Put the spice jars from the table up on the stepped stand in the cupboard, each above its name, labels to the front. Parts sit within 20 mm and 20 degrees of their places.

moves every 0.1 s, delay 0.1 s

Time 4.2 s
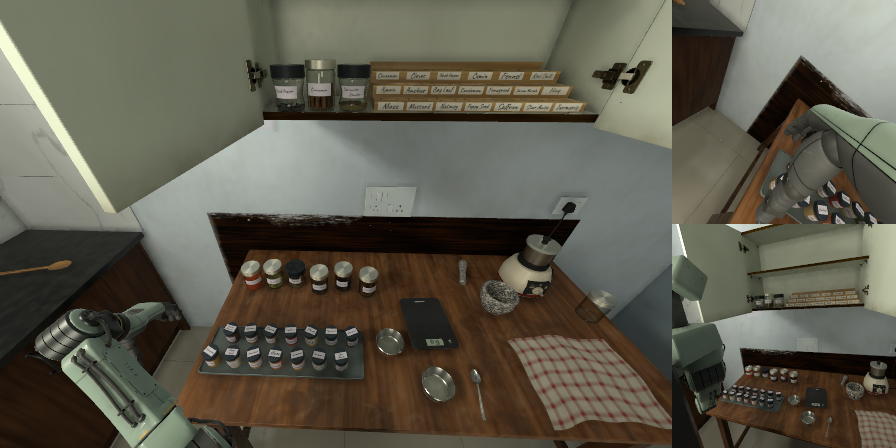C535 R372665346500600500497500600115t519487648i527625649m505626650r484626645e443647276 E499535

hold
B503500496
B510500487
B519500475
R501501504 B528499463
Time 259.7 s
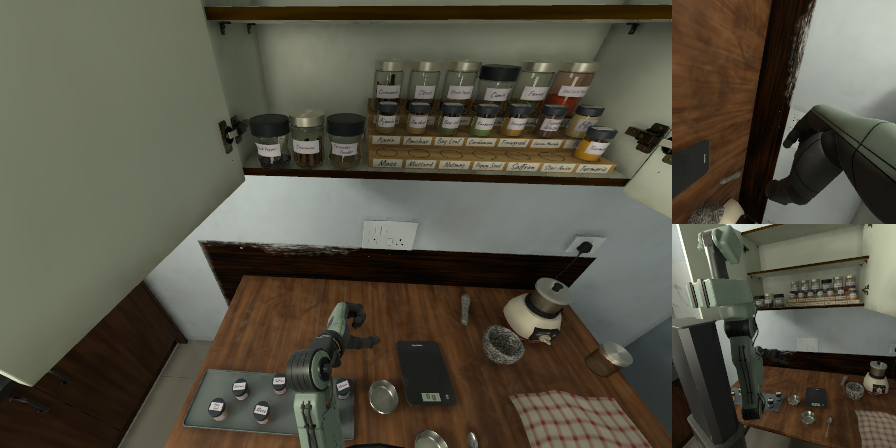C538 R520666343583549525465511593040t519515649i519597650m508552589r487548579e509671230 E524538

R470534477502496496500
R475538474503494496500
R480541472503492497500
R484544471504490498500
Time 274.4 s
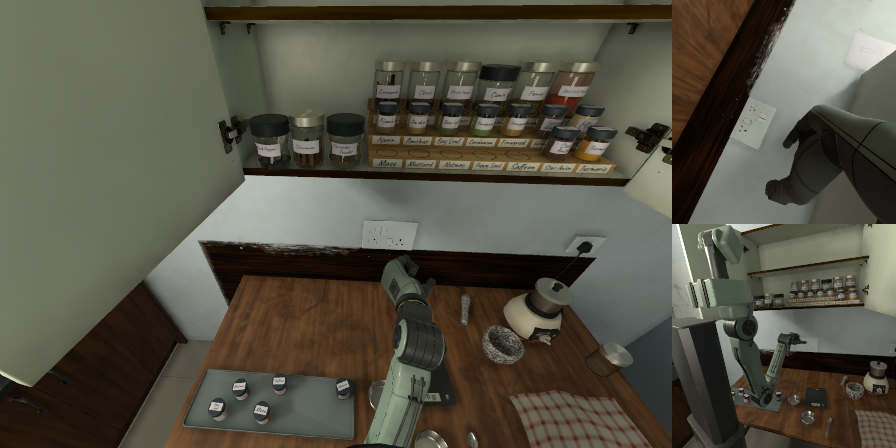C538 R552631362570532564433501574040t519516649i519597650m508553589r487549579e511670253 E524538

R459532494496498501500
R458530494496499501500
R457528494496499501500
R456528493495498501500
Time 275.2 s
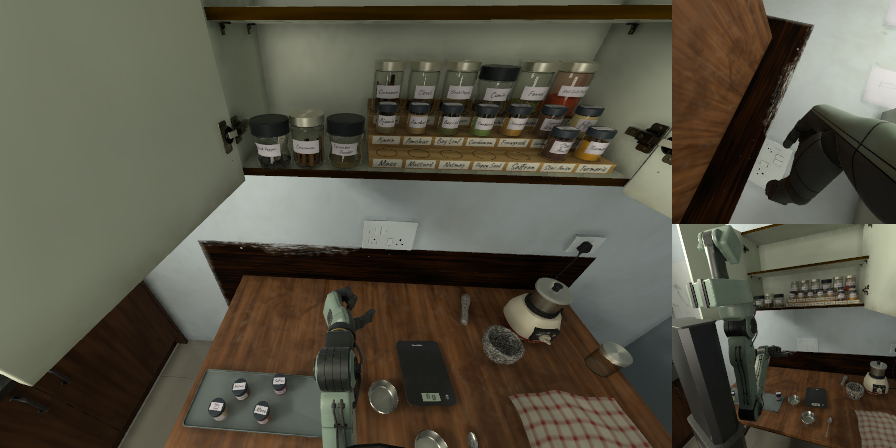C538 R514658356568542561431509571040t519516649i519597650m508553589r487549579e506671229 E524538

R457529493495499501500
R458529492496498502500
R459531491497497502500
R461532489497497502500
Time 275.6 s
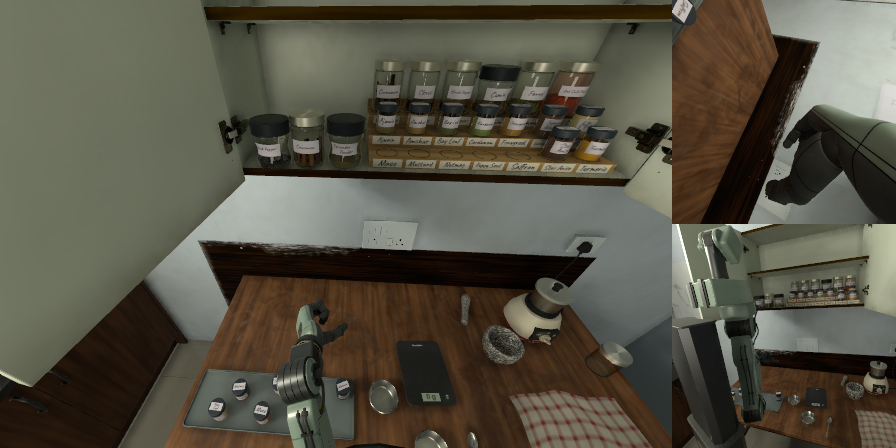C538 R495671352566547559429512570040t519516649i519597650m508553589r487549579e511670227 E524538

R463534487498496502500
R466536485500495503500
R468538484501494504500
R469539484501493504500
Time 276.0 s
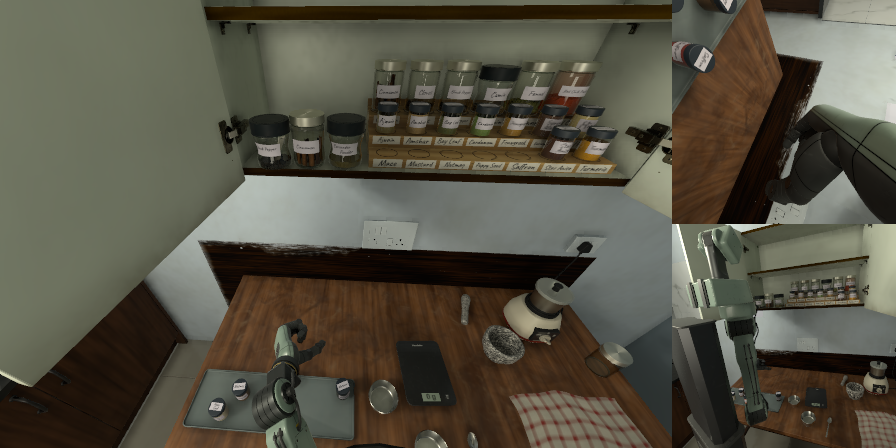C538 R479686346561549562425511565040t519516649i519597650m508553589r487549579e516670226 E524538

R471541484501493503500
R472541485501493503500
R472542485501493504500
R472541486502493504500
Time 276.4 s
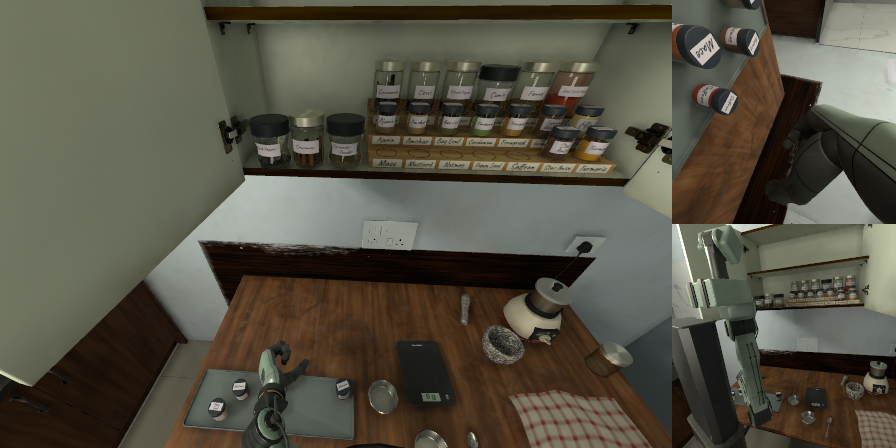C538 R465704340553550569419506558040t519516649i519597650m508553589r487549579e521669224 E524538

R474539487502493503500
R477536489501494503500
R481531491501495503500
R486524493500496502500
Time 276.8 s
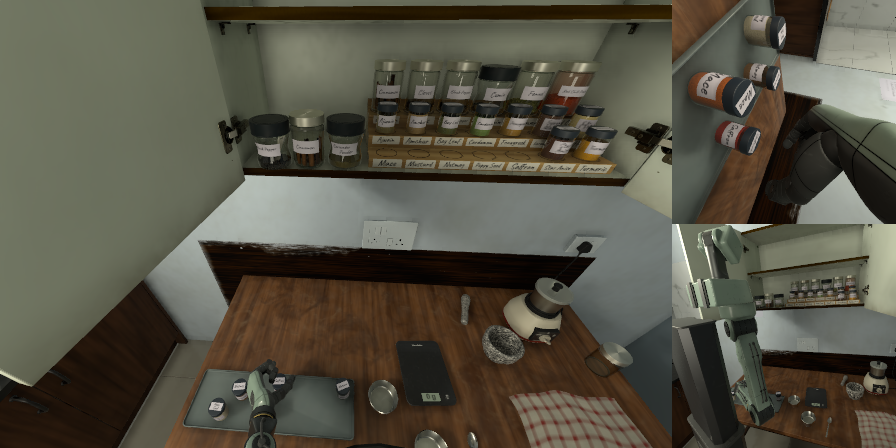C538 R454721335544550575414501550040t519516649i519597650m508553589r487549579e523669227 E524538

R492513496500498501500
hold
hold
hold
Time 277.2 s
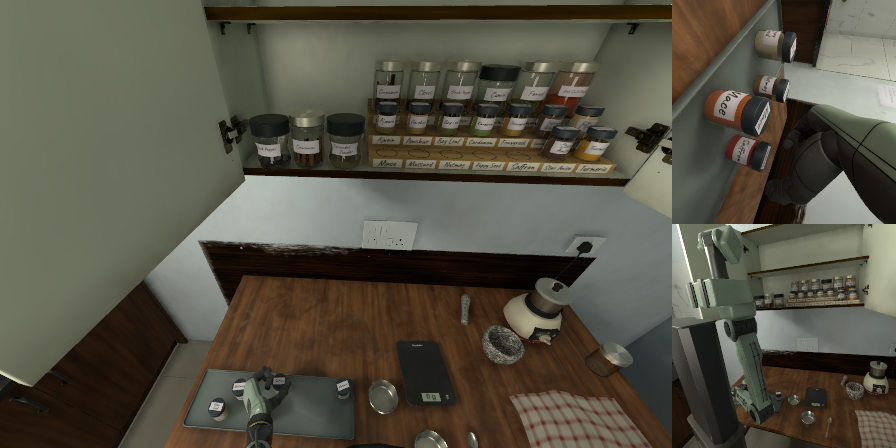C538 R451726333542550576412500548040t519516649i519597650m508553589r487549579e522669229 E524538

hold
hold
R500505500
R500511499
R500515499500499500500
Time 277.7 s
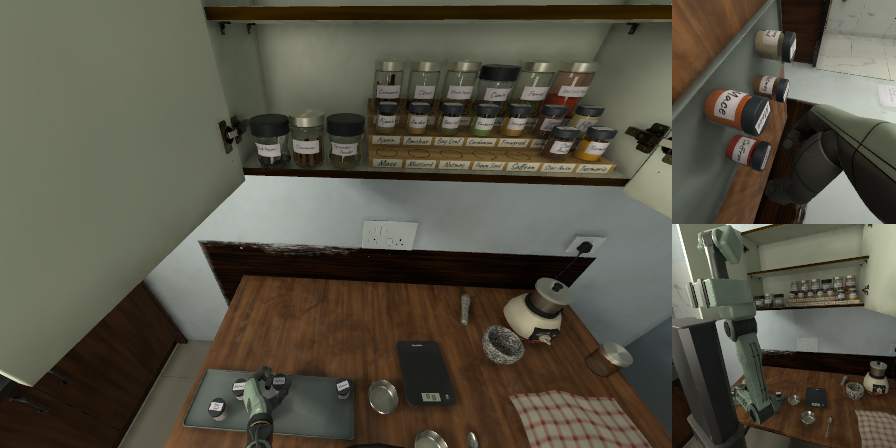C538 R451726333542550576412500548040t519516649i519597650m508553589r487549579e522669229 E524538

R500517500
R501515500
R500511500
hold
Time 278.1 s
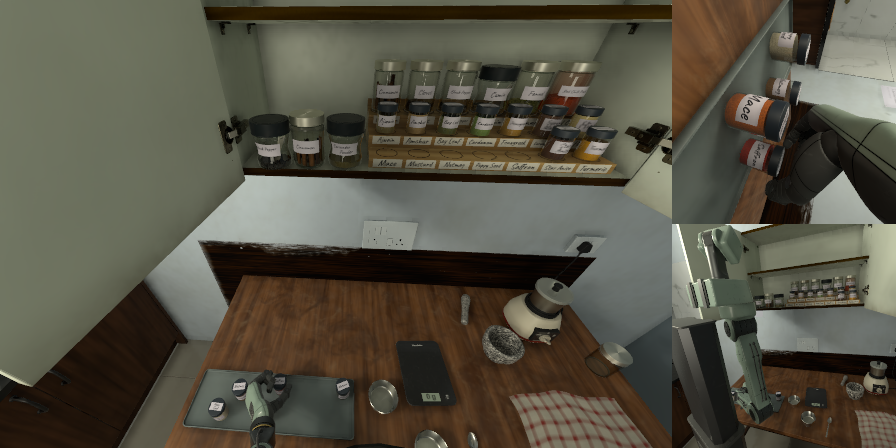C538 R451733333541550576412500548040t519516649i519597650m508553589r487549579e520670230 E524538

R500501500
hold
hold
R500500500t500503500i500496500
Rt500507500i500493500
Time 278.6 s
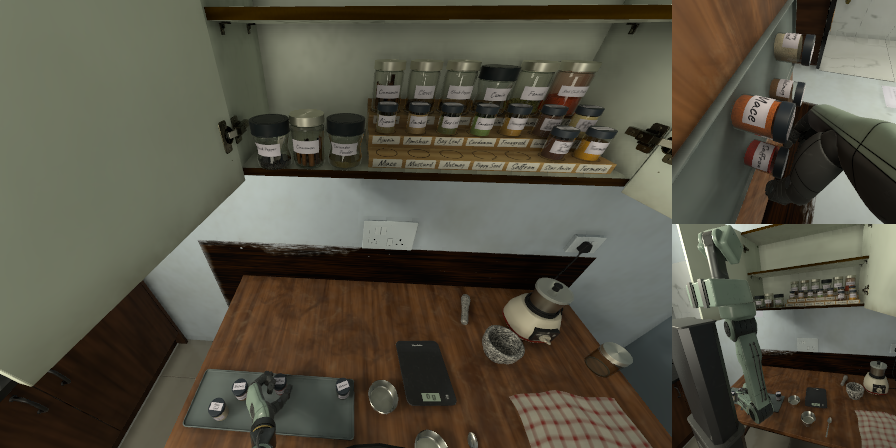C538 R451734333541550576412500547040t519516649i519596650m508553589r487549579e520670230 E524538

Rt500510500i500490500
Rt500510500i500494500
Rt500503500i500494500
Rt501504499i501492499
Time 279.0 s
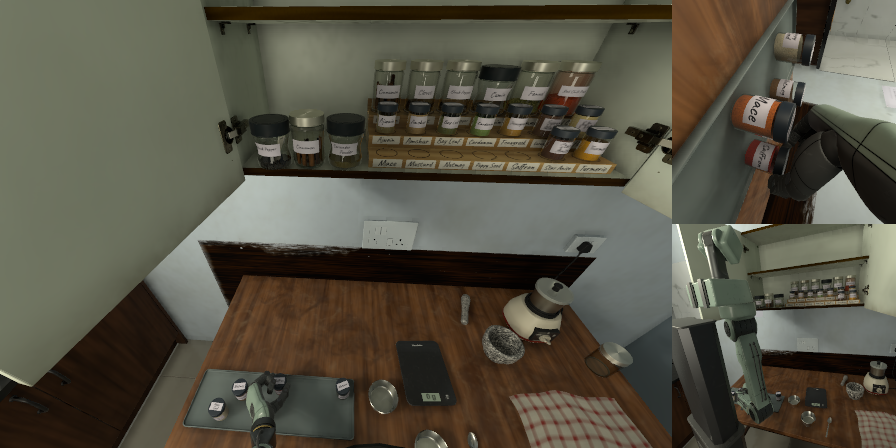C538 R451734333541550576412500547026t519525649i519588650m508553589r487549579e520670230 E524538

Rt502519495i504476494m500500497r500500498
Rt503535490i506465488m500500496r500500496
Rt503536489i506465488
Rt503536489i505465488m500500496r500500497
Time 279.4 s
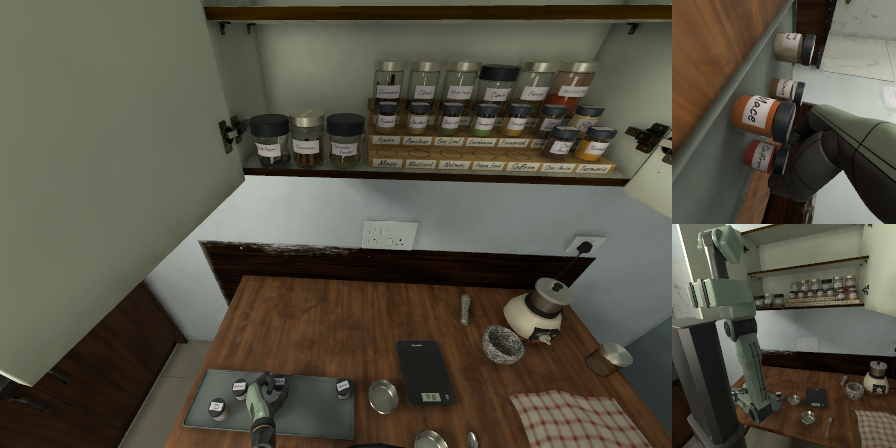C538 R451734333541550576412500547024t520525648i521584650m508553586r487549577e520670230 E524538

Rt503535490i504466489m500500496r500500497
Rt503533491i504468490m500500496r500500497
Rt503529492i505471491m500500496r500500497
R500496500t502523494i503477494m500500496r500501497
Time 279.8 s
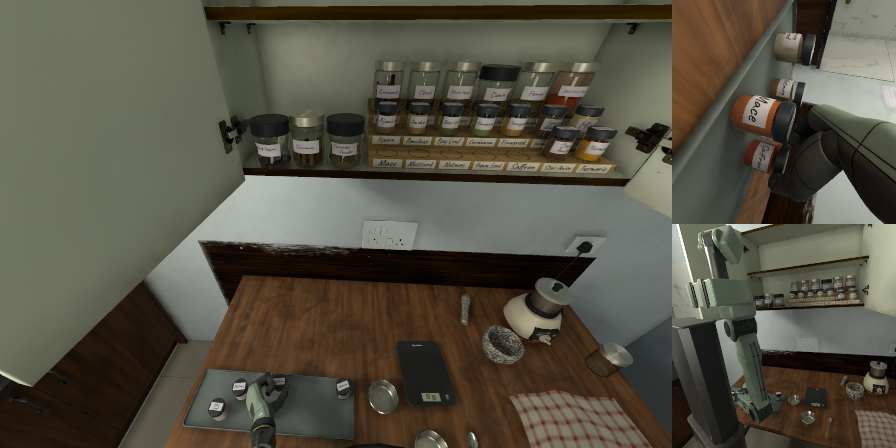C538 R451734333541550576412500547024t519525649i520584650m508553581r487549573e520670230 E524538

R500488500t502520496i502481496r500501497
R502478502t502518496i502483496m500500497r500501497
R504469505500501500500t502517497m500501497
R509461510500502500500t501516497i502484496r500501498
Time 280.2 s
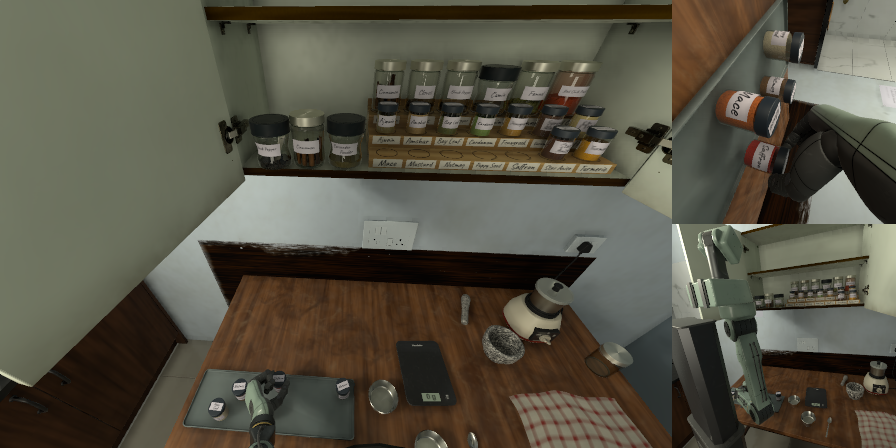C538 R452728334541550576412500547025t520525648i520585650m508553577r487550569e521669229 E524538

R514457516500502500500t501517497i502483496m500501499r500502499
R518456521500503500500t502520496i503482496
R520457524500503499500t502523495i503480495
R521458526499503499500i503479495
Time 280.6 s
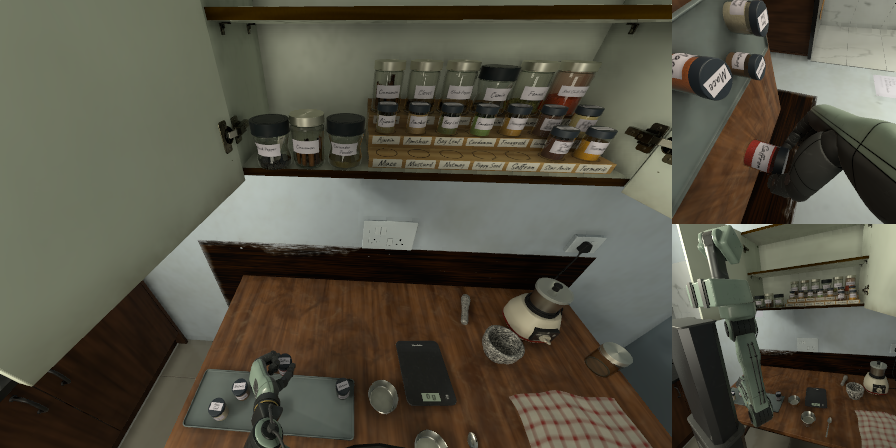C538 R458709341543551574414500551025t520524649i520584650m508554576r487552568e522669225 E524538

R523459526499503499500
R524459525500503499500
R526460524500503499500
R528461521t501521495i503480495
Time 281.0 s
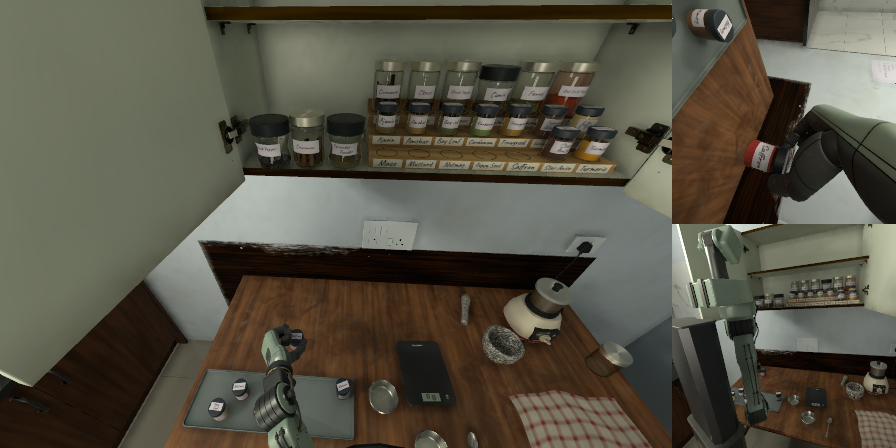C538 R469691352547552572416501554025t520525649i520584650m508554576r487552568e516670226 E524538

R531461518
R534462514
R536462511501500500500
R537463509502499500500t502523495i503479495
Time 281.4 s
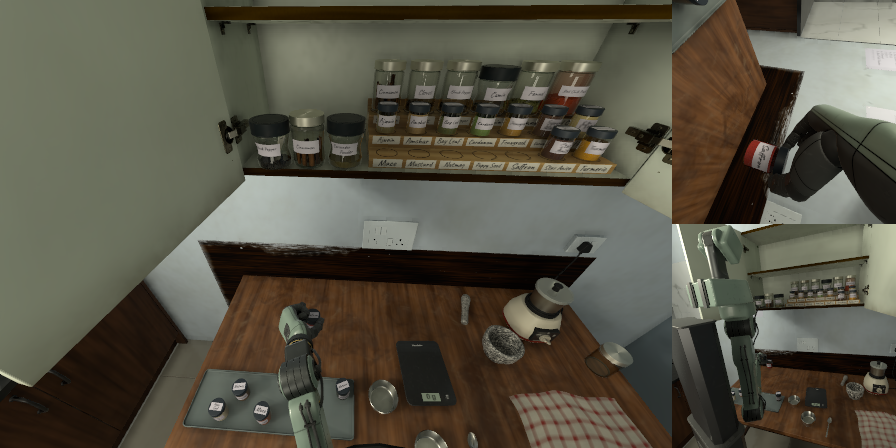C538 R483674360547552571416501554025t520525648i520585650m508554576r487552568e510670229 E524538

R538463507502499500500
R538463507501499500500
R538464506500499500500
R539464506500499500500t501521496
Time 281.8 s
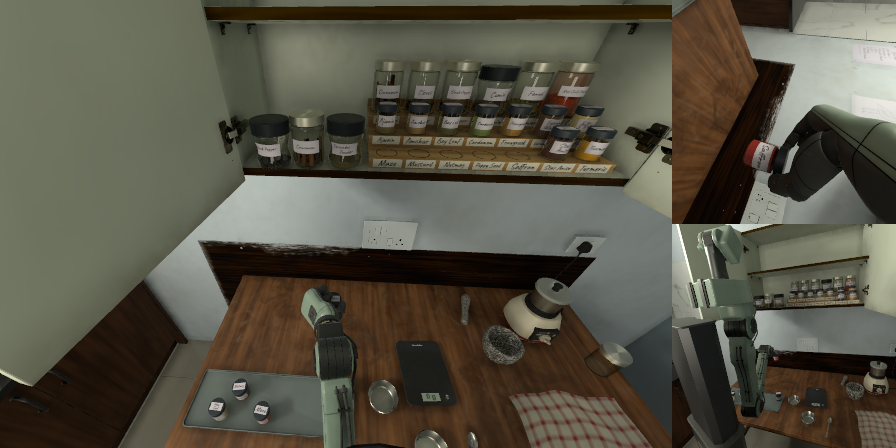C538 R499658363545551574415500552025t520525648i520585650m508554576r487552568e506671234 E524538

R539464506500498500500
R539464506
R538464505500499500500
R538463504500499500500t502520496i503481496
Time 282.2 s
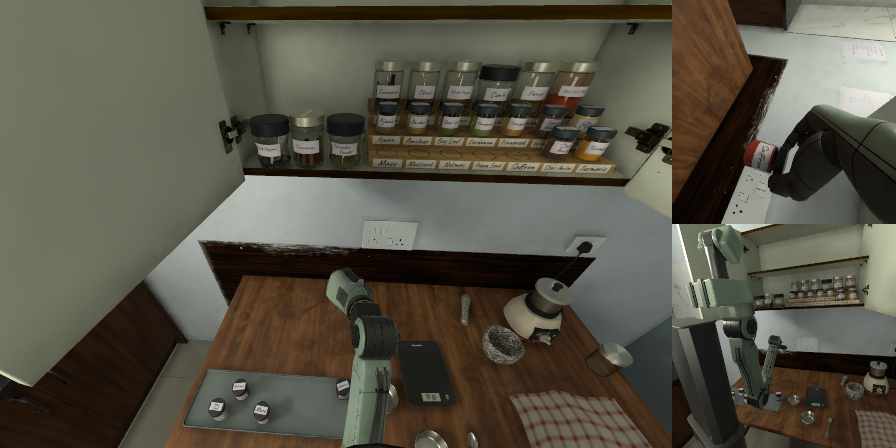C538 R516642365542551575413499549025t519525649i520584650m508554576r487552568e507671249 E524538

R537462503500499500500
R536461502t502519496i503482496
R535460501499500500500t501518496
R534459501t501517496i502484496
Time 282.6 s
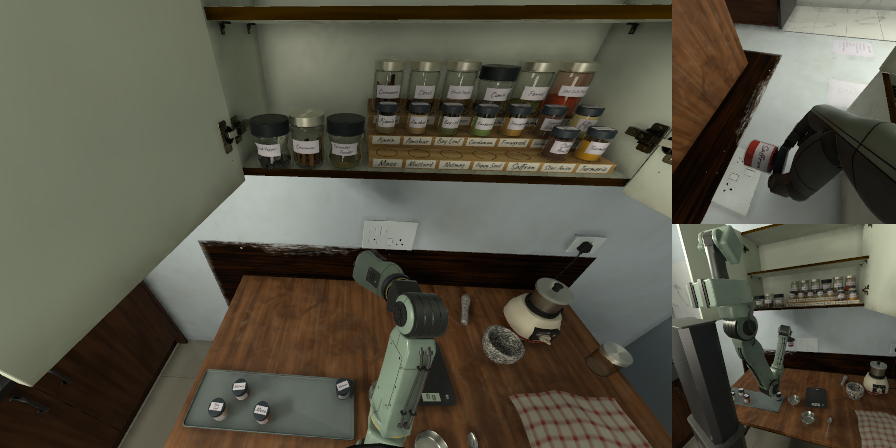C538 R532625366540550576412499547025t520525649i520585650m508554576r487552568e517667269 E524538

R533459500
R533458499500500500500t502517497
R533458499t502521496i503481496
R532458498t502524495i503478495
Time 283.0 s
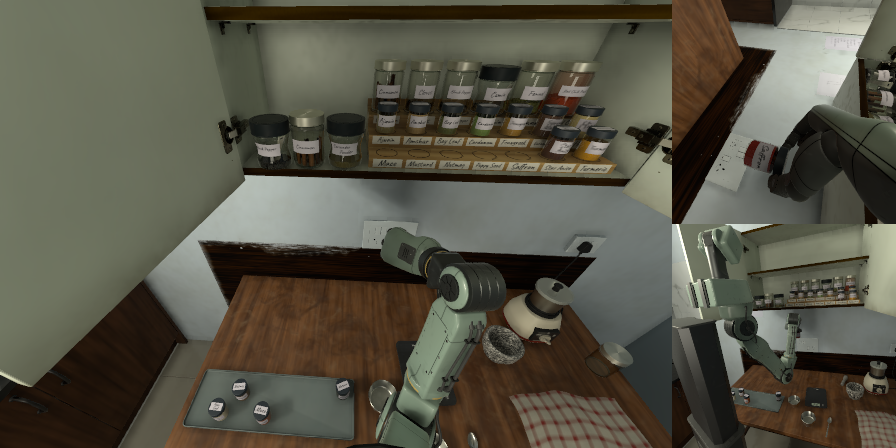C538 R547606366540550577411499546026t520524648i520584650m508554576r487552568e535656286 E524538

R532458498501501500500i503478494
R532457499t502522495i503478494
R531457499t502520496i503480495
R531457498501500500500t502519496i503481495
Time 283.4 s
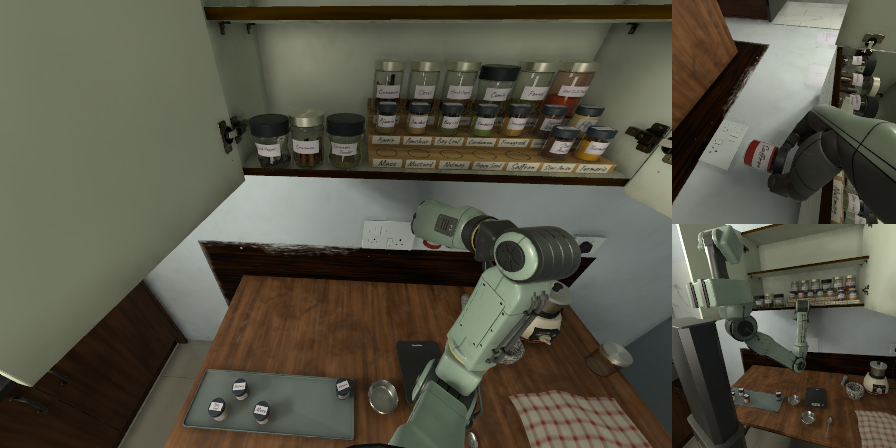C538 R561588365540550577412499547025t520525649i520584650m508554576r487552568e553641296 E524538

R531457498t501519496i502482496
R531457499502501500500
R530456500i503482496
R528458501501501500500
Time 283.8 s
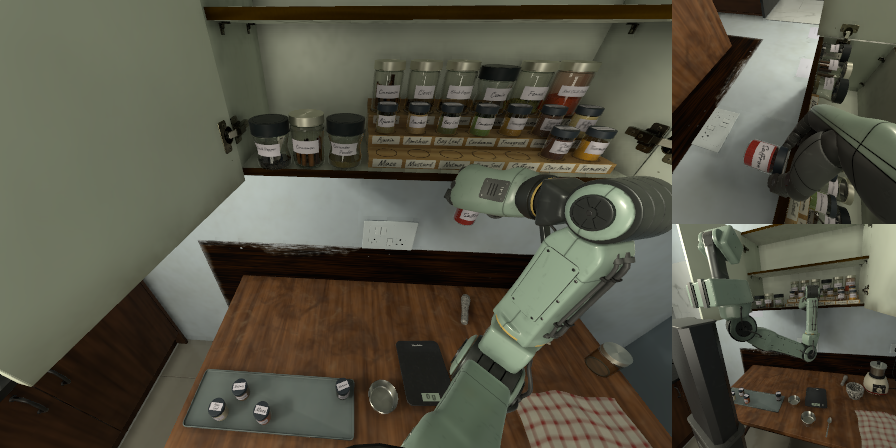C538 R575569365540549577412498547025t520525649i520585650m508554576r487552568e569624299 E524538

R525461502
R522465504500502500500t501518497i502483496
R517472505
R511481505
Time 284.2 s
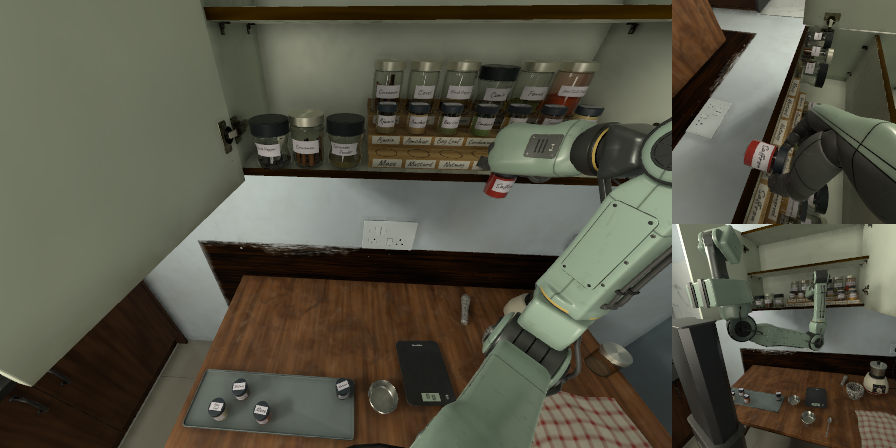C538 R586552366541550577413497549025t520525649i520585650m508554576r487552568e579606301 E524538

Rt501517496
Ri502484496
Rt501516497
Rt501518496i502483496
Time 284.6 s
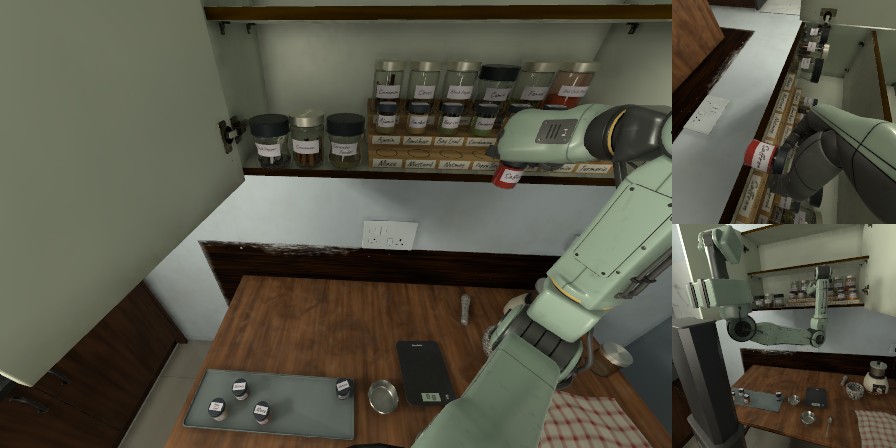C538 R588549367541549577413498549026t520524648i520584650m508554576r487552568e581601301 E524538

R504494502500501500500t501523495i503479495
R510485507499502500500t501524494i503478494
R516477514499502499500
R521473521499502499500t502524495
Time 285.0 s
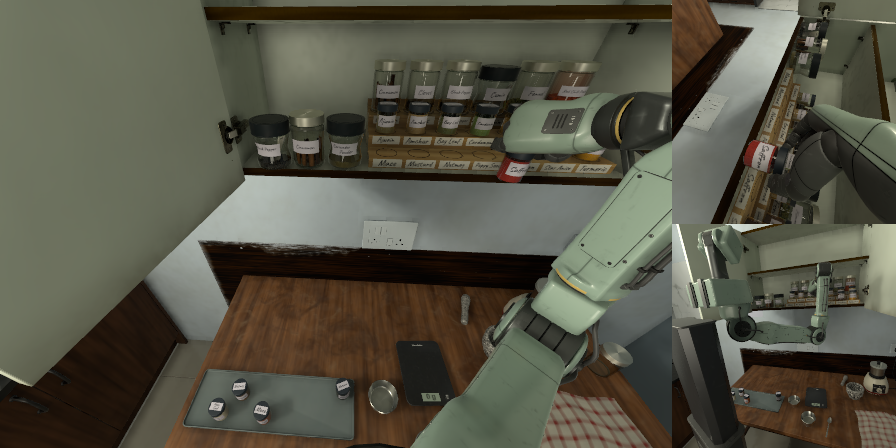C538 R591545369543550575414498550025t519525648i520584650m508554576r487552568e582598302 E524538

R523475527499502499500t502523495
R522481530500503499500
R519489529
R516497527500502500500t502522495i503479495
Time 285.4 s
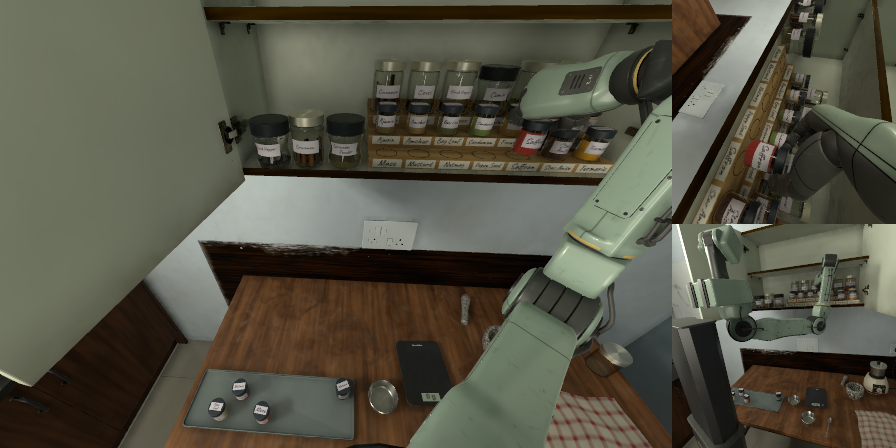C538 R601535381545551573415499553025t519525648i520584650m508554576r487552568e582584307 E524538

R513506522500502499500
R510514517501502499500
R507517512t502521496i503480495
R503517506
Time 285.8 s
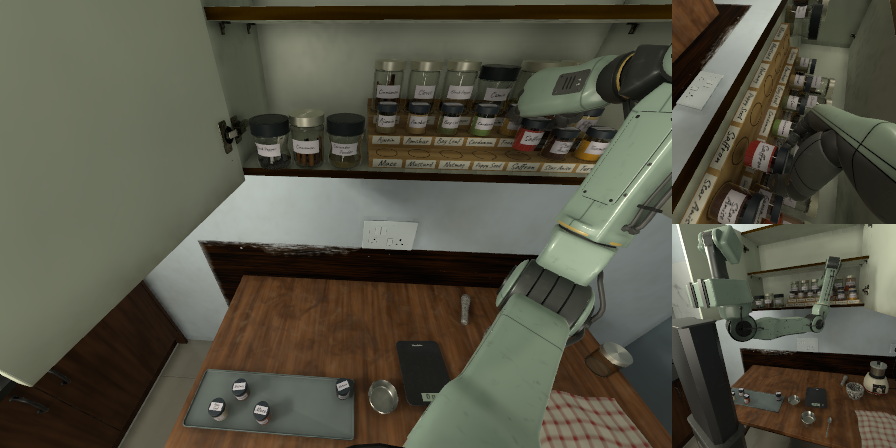C538 R606539390547551572416500555025t519525648i520585650m508554576r487552568e580582309 E524538

R500512501t502520496i503481495
hold
hold
R500500500t502521495
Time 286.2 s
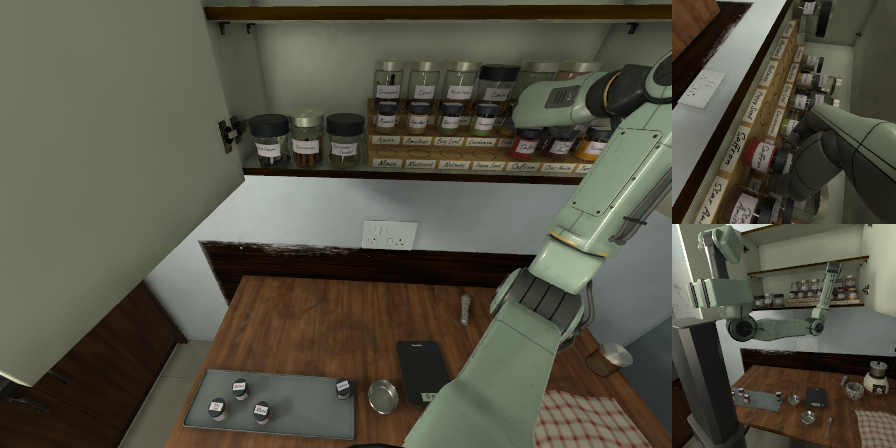C538 R606543391547550572417500555025t520525649i520584650m508554576r487552568e579587309 E524538

Rt502522495i503480495
Rt501511498i502490498
Rt500499500i500499500
Ri500501500
Rt500499500
Ri500501500
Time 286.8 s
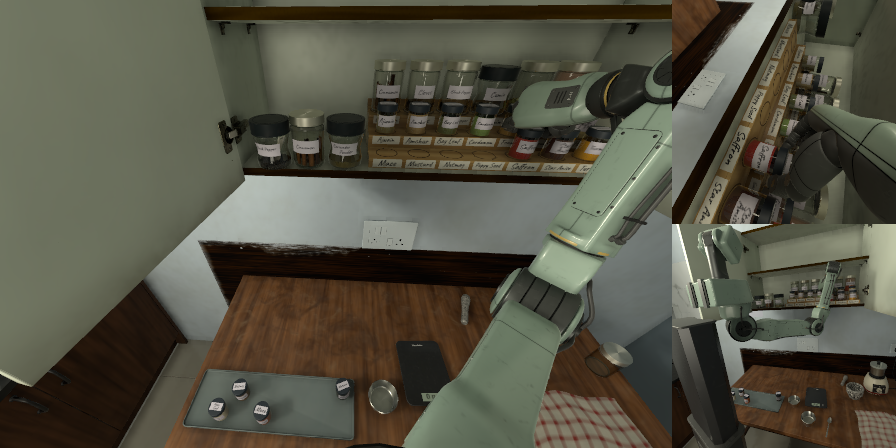C538 R607543391547550572417500555028t519523649i520586650m508554576r487552568e579587309 E524538

Rt500499500
Rt500495500i500505500m500500501r500500501
Rt500491500i500510500m500499506r500498505
Rt500493500m500498509r500497508
Rt500497500m500498509r500497508
Rm500500507r500499506
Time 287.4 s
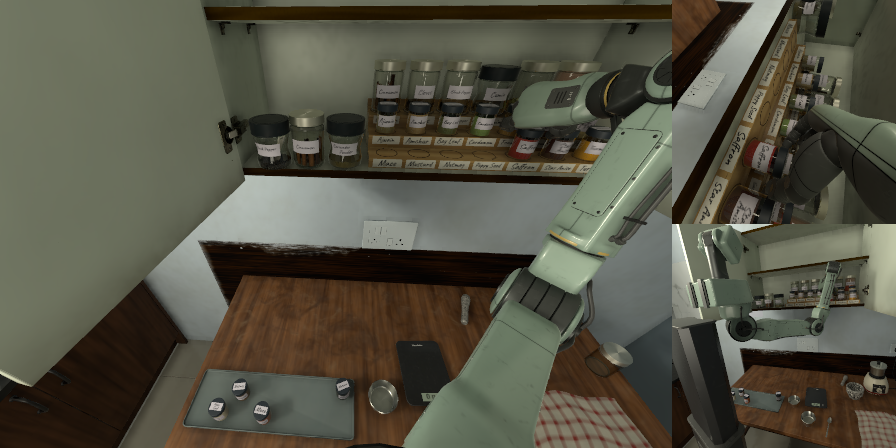C538 R607543391547550572417500555039t519515649i520595650m508553581r487550572e579587309 E524538

Rm500501505r500500504
hold
hold
R495500493
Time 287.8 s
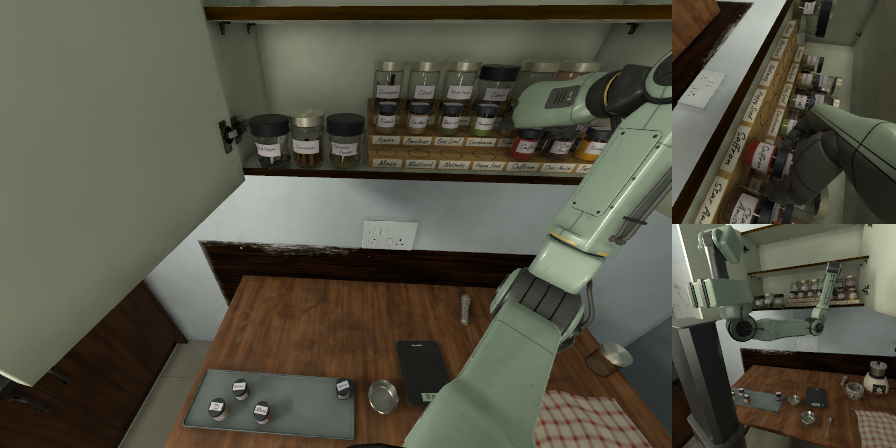C538 R607543391547550572417500555040t519515649i520597650m508553589r487549579e579587309 E524538

R489501485
R483505478
R478509472500499501500
R472516469501498501500
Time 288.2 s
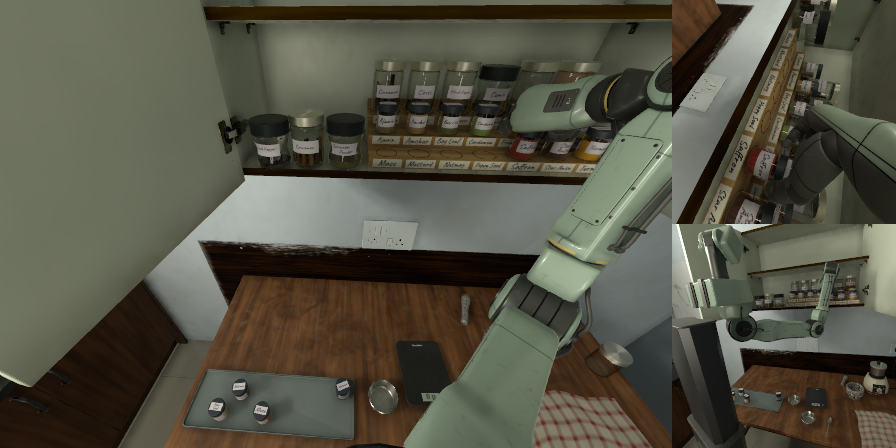C538 R602544385548550572417500555041t519515649i520597650m508553589r487549579e579591308 E524538

R468523469501498501500
R467530472500498501500
R467534476500498501500
R467537483501498501500
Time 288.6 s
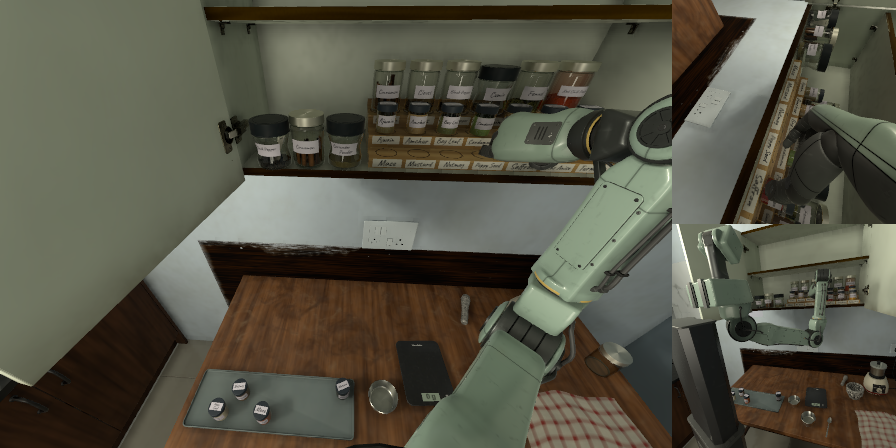C538 R589553372546549574415498553041t519515649i520597650m508553589r487549579e577606304 E524538

R468539488501498501500
R468542492500498501500
R468543496500498501500
R467544499500498501500
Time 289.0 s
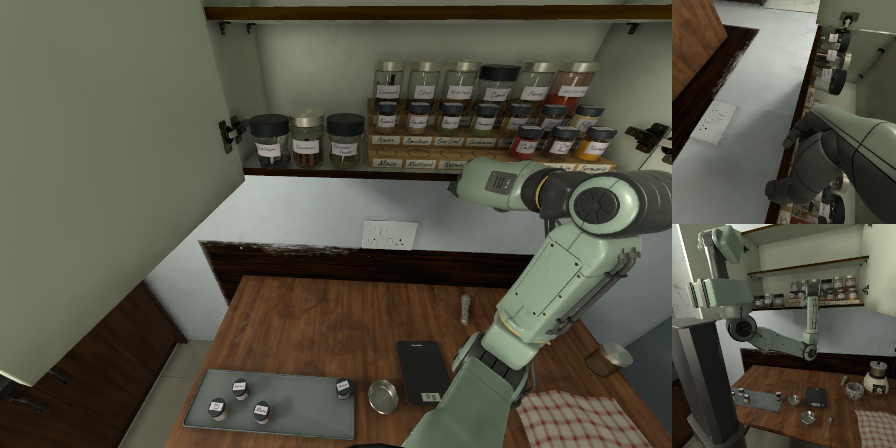C538 R575570366544548576414497551041t519515649i520597650m508553589r487549579e568624300 E524538

R467544500501498501500
R467544500
R467543500501499501500
R467543501501498501500
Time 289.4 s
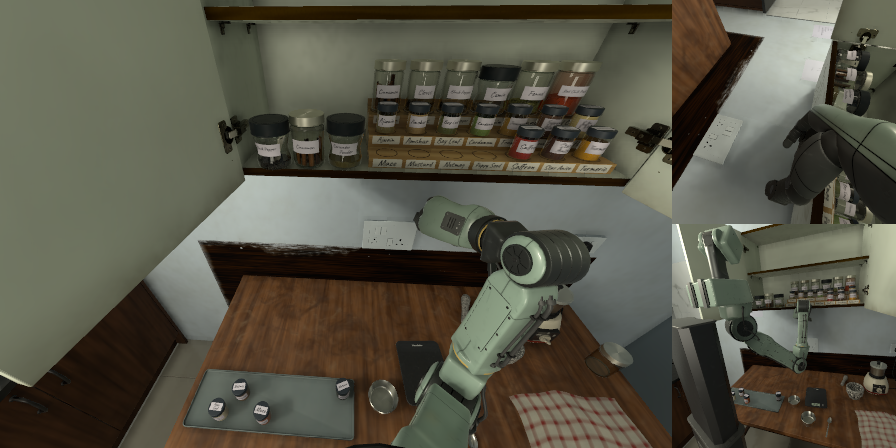C538 R560590365542547578413495550041t519515649i520597650m508553589r487549579e552643293 E524538

R467543501
R467543501
R466542501501499501500
R465542501501498501500
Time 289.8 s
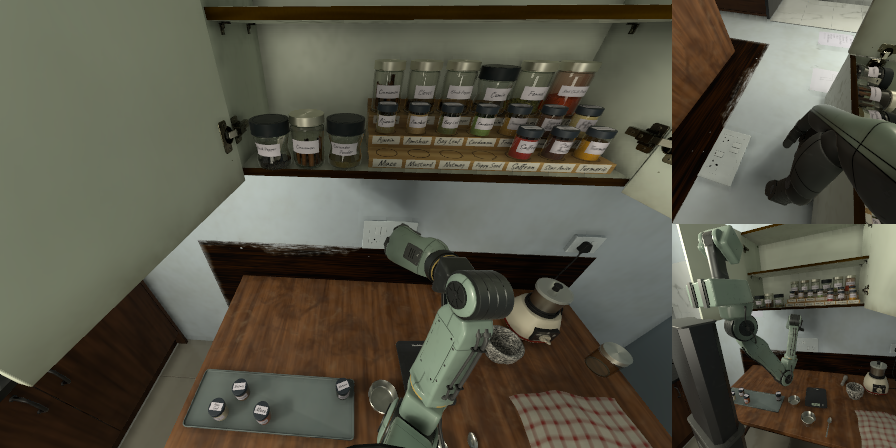C538 R546609366540547579413494548041t519515649i520597650m508553589r487549579e533659281 E524538

R465541500
R464540498
R463539497
R461537495
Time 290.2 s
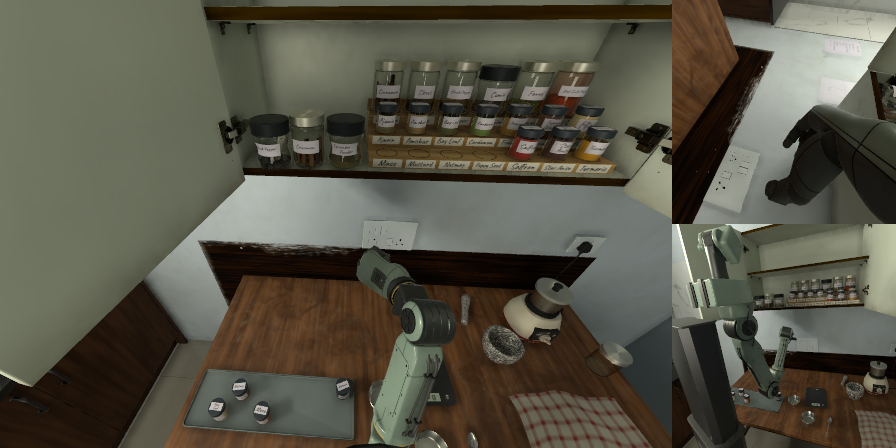C538 R530627366539546580412493547041t519515649i520597650m508553589r487549579e515668263 E524538

R460536493500500499500
R458533491499500499500
R457531489498500499500
R458527488498501499500
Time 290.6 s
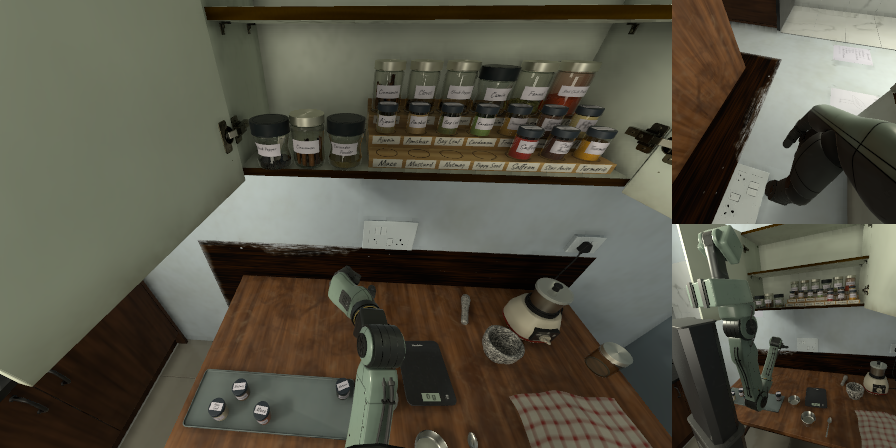C538 R512643363540546579412494548041t519515649i520597650m508553589r487549579e506671243 E524538

R459523488498501499500
R460520488497500500500
R461520487497500500500
R462520486497501499500
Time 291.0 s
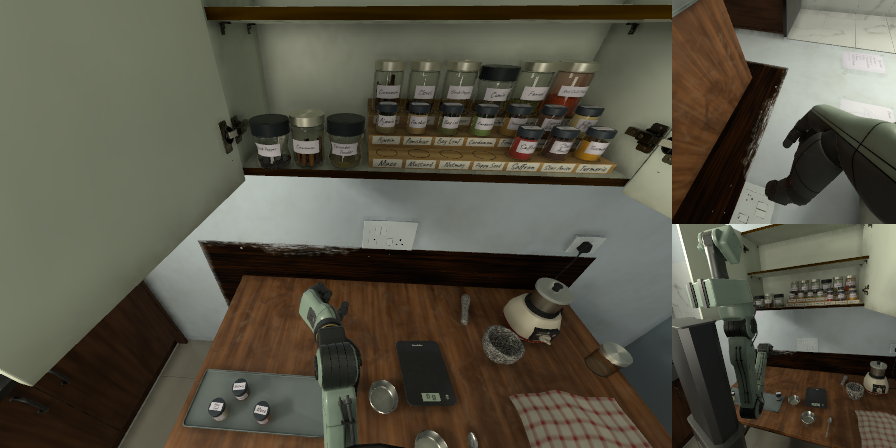C538 R494654358542549576413498549041t519515649i520597650m508553589r487549579e507671231 E524538

R462521485497501499500
R462522484497500500500
R462524482
R462526481500500500500
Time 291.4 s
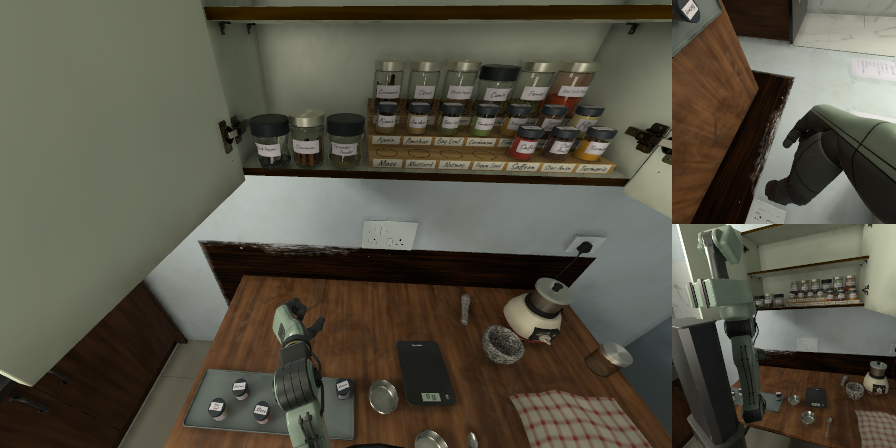C538 R478663351544551574414501551041t519515649i520597650m508553589r487549579e512670227 E524538

R463528480
R462529479500499500500
R461532478501499500500
R461533479
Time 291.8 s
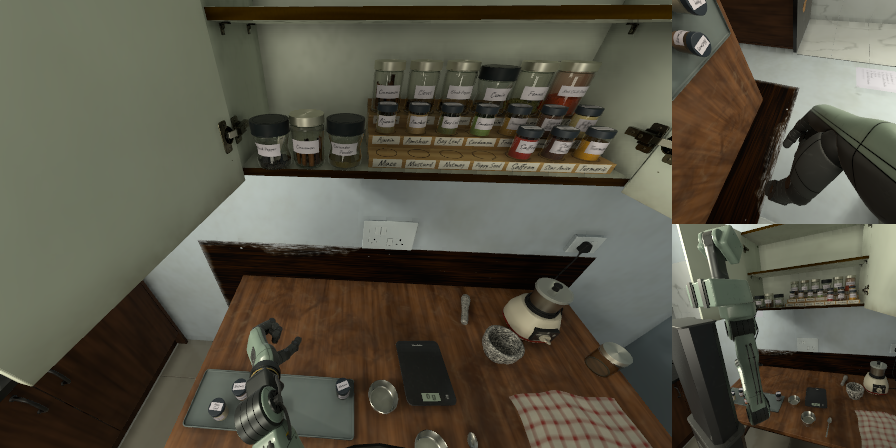C538 R461675342545551574414501551041t519515649i520597650m508553589r487549579e518670227 E524538

R462533480501499500500
R462533481501500500500
R462534481501500500500
R462534481501499499500
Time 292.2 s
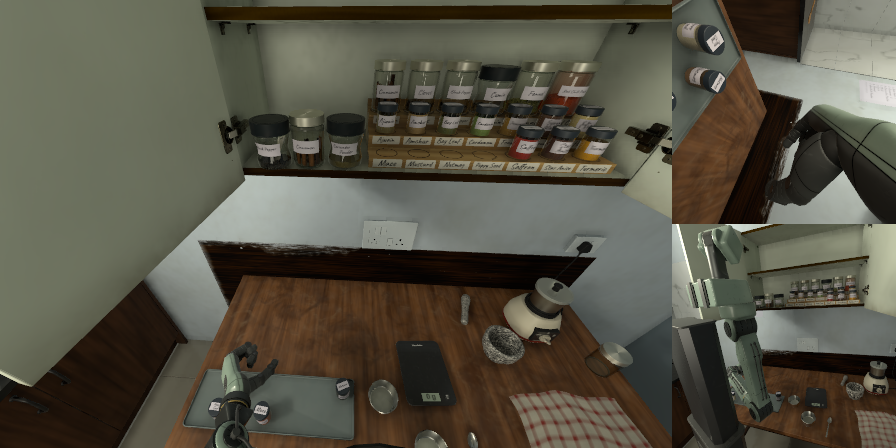C538 R444690333545548575414501551041t519515649i520597650m508553589r487549579e518670233 E524538

R462535482501499499500
R462535483501500500500
R462535483501500500500
R462535483501500500500
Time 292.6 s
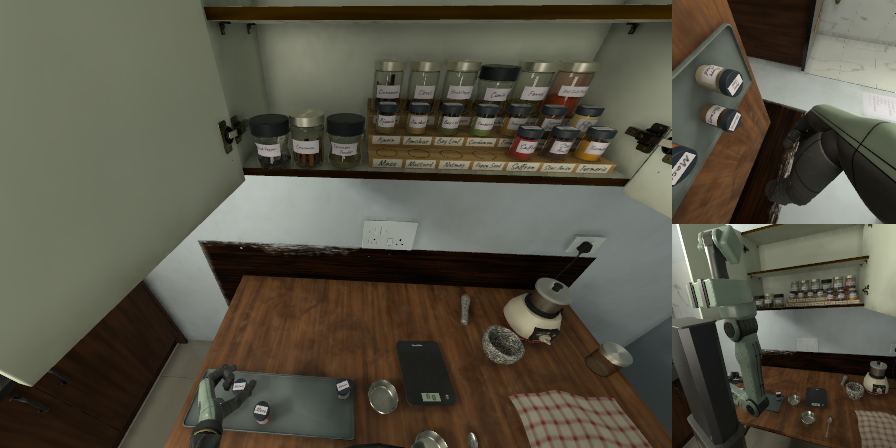C538 R427705325546545576414500551041t519515649i520597650m508553589r487549579e509671240 E524538

R464534484
R467532486500499500500
R472527488501499500500
R478521490
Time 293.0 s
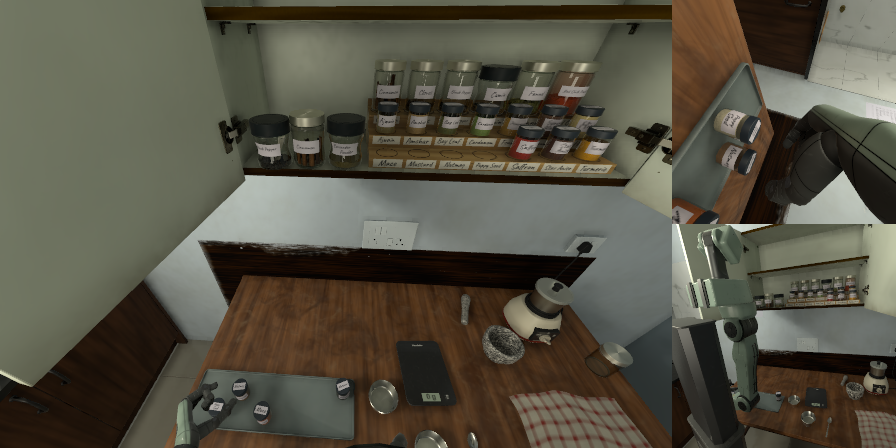C538 R411720318546543577414500551041t519515649i520597650m508553589r487549579e494671243 E524538

R487513494499500500500
hold
hold
hold
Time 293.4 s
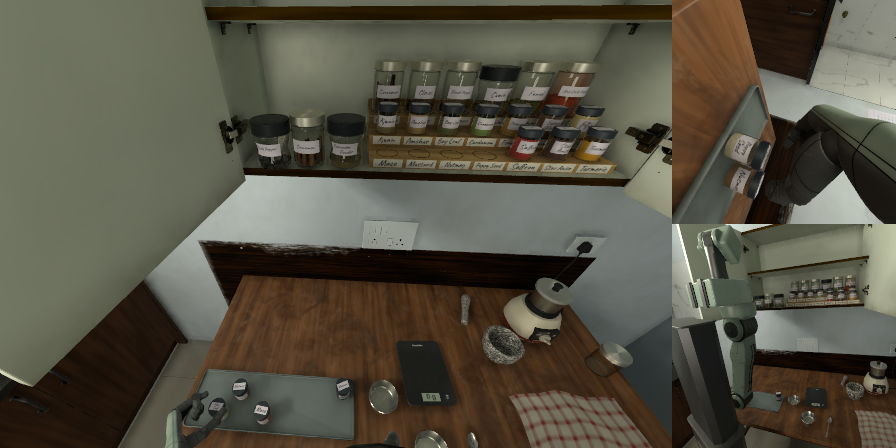C538 R405726315546542578414500551041t519515649i520597650m508553589r487549579e486669244 E524538

hold
hold
R500505500
R500511500
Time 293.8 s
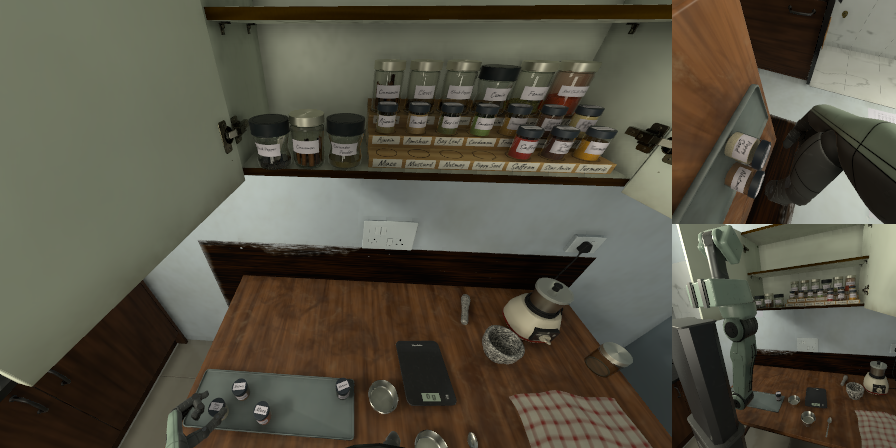C538 R405726315546543578414500551041t519515649i520597650m508553589r487549579e486669244 E524538

R500515500500499500500
R500516500
R500515500
R500511500
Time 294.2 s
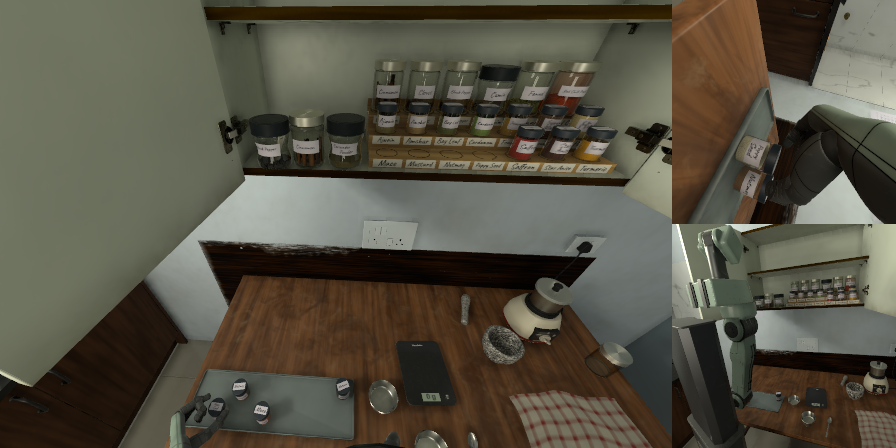C538 R405732315546543578414500551041t519515649i520597650m508553589r487549579e484669244 E524538

hold
R500502500
hold
hold
